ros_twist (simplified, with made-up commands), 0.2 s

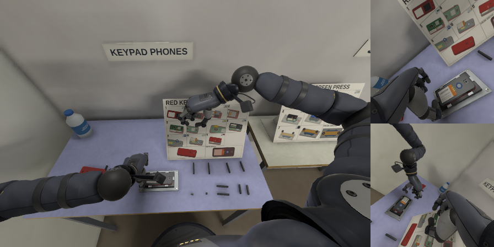R 424 -151 223, -2 26 -96, 29 92 25, 10, tips 17 30 107, 18 65 107, 7 44 74, -10 40 66, -21 39 60. L 384 47 63, 0 -1 -100, -96 29 0, 29, tips 16 -16 108, 16 -78 108, 7 -43 74, -10 -40 66, -22 -39 59. Base. Head -19 49. Camera 124 -26 607, 62 -21 -75, -32 -95 0

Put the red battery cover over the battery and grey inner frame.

right_twist: {linear: {x: 0.000, y: 0.000, z: 0.000}, angular: {x: 0.00, y: 0.00, z: 0.00}}
right_gripper: {position: 0.010}
right_thumb: {thumb_x: 0.000, thumb_y: 0.000, thumb_z: 0.000}
right_index: {index_x: 0.000, index_y: 0.000, index_z: 0.000}
right_middle: {middle_x: 0.000, middle_y: 0.000, middle_z: 0.000}
right_ring: {ring_x: 0.000, ring_y: 0.000, ring_z: 0.000}
right_little: {little_x: 0.000, little_y: 0.000, little_z: 0.000}
left_twist: {linear: {x: 0.176, y: 0.123, z: 0.125}, angular: {x: -0.11, y: -0.05, z: -0.04}}
left_gripper: {position: 0.031}
left_thumb: {thumb_x: 0.000, thumb_y: 0.000, thumb_z: 0.000}
left_index: {index_x: 0.000, index_y: 0.000, index_z: 0.000}
left_middle: {middle_x: 0.000, middle_y: 0.000, middle_z: 0.000}
left_ring: {ring_x: 0.000, ring_y: 0.000, ring_z: 0.000}
left_little: {little_x: 0.000, little_y: 0.000, little_z: 0.000}
cmd_vel: {linear: {x: 0.000, y: 0.000}, angular: {z: 0.00}}
head: {pan: 0.00, tilt: 0.00}
